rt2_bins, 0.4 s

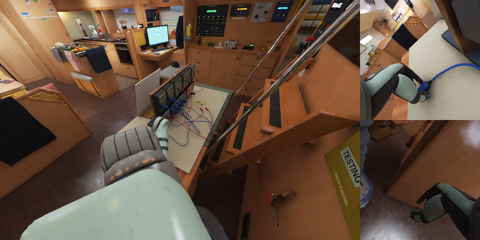R 132 -339 589, 0 0 -100, 99 17 0, 13, tips 13 22 105, 13 57 105, 6 37 62. L 90 589 846, 0 0 -100, 78 -63 0, 13, tips 13 -21 105, 13 -57 106, 5 -36 62. Base. Head 62 42. Camera 52 74 1468, 32 66 -68, 88 -47 -4

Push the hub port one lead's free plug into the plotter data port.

0 128 128 128 128 128 128 215 128 128 128 128 128 128 128 128 128 128 127 126 128 128 128 231 128 125 128 128 132 128 128 128 128 128 128 128 128 128
